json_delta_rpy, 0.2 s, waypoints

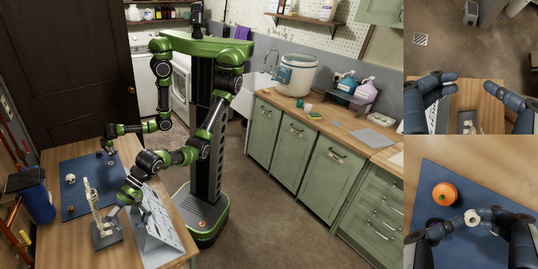R 359 -513 29, 0 0 -100, -1 100 0, 14, tips 0 -15 127, 12 16 131, -12 16 131. L 843 252 366, 44 29 -85, 82 -52 24, 40, tips 0 29 129, 12 -28 131, -12 -28 130. Base. Camera 1125 692 1069, -71 -43 -55, -52 85 2

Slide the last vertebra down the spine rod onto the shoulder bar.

{"right": {"position": {"x": -0.5, "y": 0.1, "z": 9.3}, "grip": 0.00, "thumb": {"thumb_x": 0.0, "thumb_y": 5.8, "thumb_z": -2.9}, "index": {"index_x": 0.0, "index_y": -6.0, "index_z": -3.5}, "middle": {"middle_x": 0.0, "middle_y": -7.9, "middle_z": -4.2}}, "left": {"position": {"x": 0.0, "y": 0.0, "z": -0.1}, "thumb": {"thumb_x": 0.0, "thumb_y": 0.0, "thumb_z": 0.2}, "index": {"index_x": 0.0, "index_y": -0.1, "index_z": -0.1}, "middle": {"middle_x": 0.0, "middle_y": -0.1, "middle_z": 0.2}}}
